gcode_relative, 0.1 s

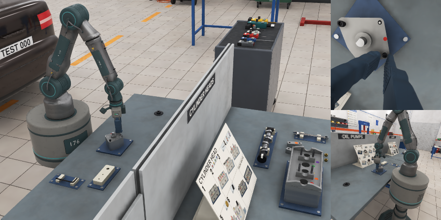R 342 156 72, 0 0 -100, -79 61 0, 13. Base. Camera 1767 -833 1076, -65 60 -46, 70 72 -4

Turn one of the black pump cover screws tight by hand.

G91 G1 X-3.4 Y-7.5 Z0.5
